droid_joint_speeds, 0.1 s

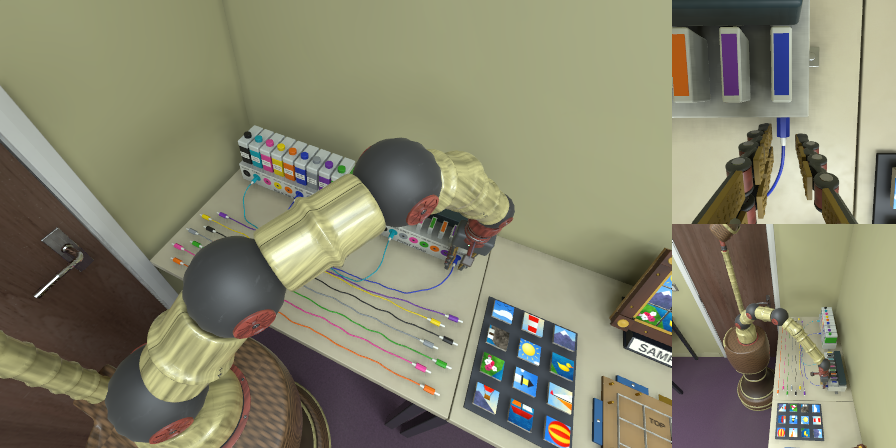R joints 32 42 23 68 5 42 -38, 656 -374 882, 10 1 -99, 3 -100 0, 24. Torso joints 264. Base. Camera 60 -254 1708, 54 25 -80, 44 -90 2

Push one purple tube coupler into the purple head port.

[0.03, -0.20, 0.03, 0.18, -0.06, -0.04, 0.57, 0.82, 0.000, 0.000, 0.000, 0.00]
